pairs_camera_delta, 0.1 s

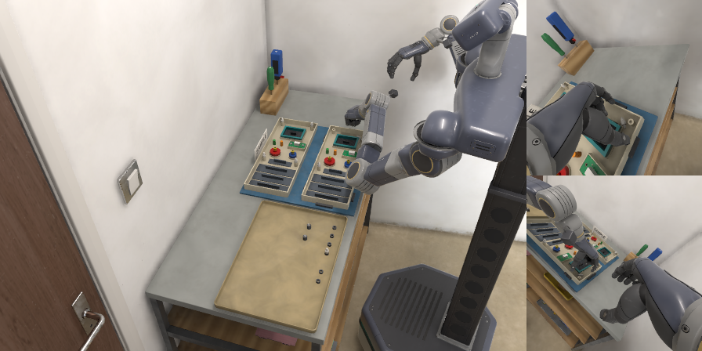R 524 -374 1884, -16 82 55, -99 -12 -11, 66, tips 14 6 125, 21 87 126, 4 87 125, -12 88 122, -28 89 109. L 375 -185 1932, 18 66 73, 54 56 -63, 46, tips 15 -4 126, 16 -87 126, 7 -44 75, -10 -40 66, -21 -39 59. Base. Camera 1228, -5 -75 -66

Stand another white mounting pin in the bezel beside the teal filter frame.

R: position x=+0 y=+0 z=+0 grip=+1 thumb thumb_x=+0 thumb_y=+0 thumb_z=+0 index index_x=+0 index_y=+0 index_z=+0 middle middle_x=+0 middle_y=+0 middle_z=+0 ring ring_x=+0 ring_y=+1 ring_z=+0 little little_x=+1 little_y=+1 little_z=+0 | L: position x=-2 y=+4 z=+2 rotation rx=+2.1 ry=+0.2 rz=-3.4 grip=-6 thumb thumb_x=+0 thumb_y=-2 thumb_z=-2 index index_x=+0 index_y=+11 index_z=+0 middle middle_x=+0 middle_y=+0 middle_z=+0 ring ring_x=+0 ring_y=+0 ring_z=+0 little little_x=+0 little_y=+0 little_z=+0 | base forward=+0 left=+0 turn_left=+0.0
